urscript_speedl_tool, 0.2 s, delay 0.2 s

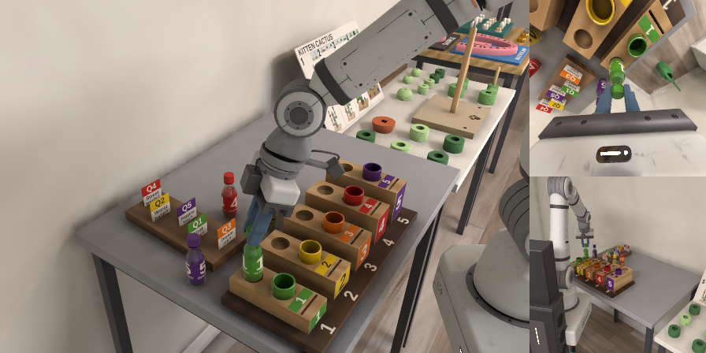R -12 487 591, -30 95 -7, 22 0 -97, 21. Base. Camera 1417, 1 54 84, 100 -1 0

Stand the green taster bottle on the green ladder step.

speedl(in_tool([0.002, 0.000, 0.013, 0.00, 0.00, 0.00]), a=5)
rq_move(218)
set_base([0.000, 0.000, 0.00])
